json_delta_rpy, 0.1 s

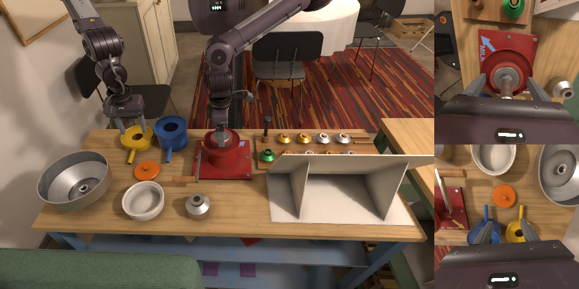R 461 -335 168, 0 0 -100, 6 -100 0, 60. L 448 -41 125, 0 1 -100, 100 -5 0, 91. Base. Camera 1072 -38 691, -71 -2 -70, 1 100 -4

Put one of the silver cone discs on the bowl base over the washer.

{"left": {"position": {"x": 0.1, "y": 2.8, "z": 5.1}}}
